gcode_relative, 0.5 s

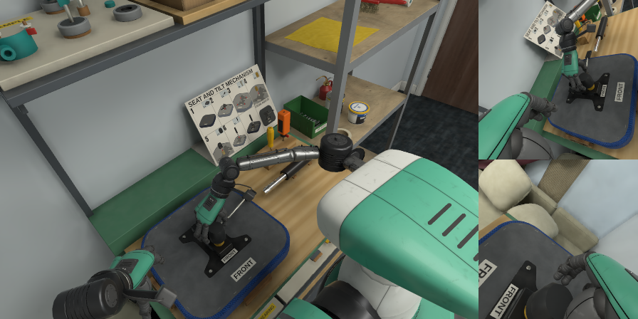R 485 87 190, -1 -1 -100, 0 100 -1, 64, tips 15 7 124, 23 86 125, 7 86 125, -10 41 64, -22 38 58. L 343 338 418, 1 0 -100, -70 71 -1, 96, tips 15 12 123, 21 -106 124, 4 -106 125, -13 -107 122, -28 -104 102. Base. Camera -8 368 1027, 55 -46 -69, -69 -72 -8

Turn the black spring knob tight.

T1 G91 G1 X-22.3 Y25.6 Z8.5 A-0.1 B0.0 C0.7 S64.4
T1 M100 (thumb) -0.1 1.4 -0.2
T1 M100 (ring) 0.1 0.1 1.3
M100 (base) 0.2 -0.1 0.0
